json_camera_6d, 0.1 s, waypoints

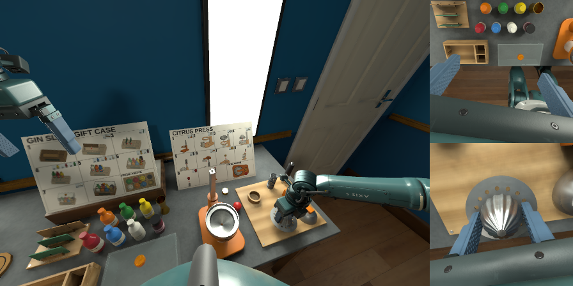R 271 286 558, 0 79 61, 94 -21 27, 55. L -338 10 277, 0 79 61, 100 -4 4, 110. Base. Camera 618, 0 -80 -60
{"right": {"position": [0.271, 0.286, 0.558], "rotation": [-0.341, -0.574, 0.744, 0.940, -0.208, 0.270], "gripper": 0.055}, "left": {"position": [-0.338, 0.010, 0.277], "rotation": [-0.057, -0.609, 0.791, 0.998, -0.035, 0.045], "gripper": 0.110}, "base": [0.000, 0.000, 0.000]}

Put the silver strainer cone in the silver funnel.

{"right": {"position": [0.253, 0.256, 0.532], "rotation": [-0.343, -0.573, 0.745, 0.939, -0.212, 0.269], "gripper": 0.045}, "left": {"position": [-0.337, 0.010, 0.277], "rotation": [-0.057, -0.603, 0.795, 0.998, -0.034, 0.046], "gripper": 0.110}, "base": [0.000, -0.001, 0.000]}
